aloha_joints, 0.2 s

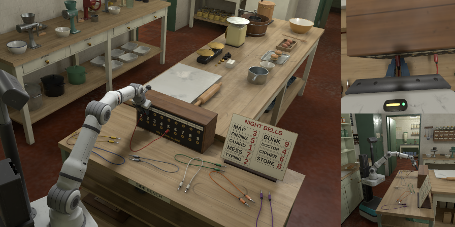R joints -30 42 63 -6 47 13, 730 369 153, 44 17 -88, 35 -94 -1, 12. Torso joints 390. Base. Camera -282 -1109 1297, 53 65 -54, 80 -60 6
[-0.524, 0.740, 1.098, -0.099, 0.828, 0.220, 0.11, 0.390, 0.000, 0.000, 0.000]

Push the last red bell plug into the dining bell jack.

[-0.526, 0.726, 1.127, -0.109, 0.786, 0.230, 0.25, 0.390, 0.000, 0.000, 0.000]
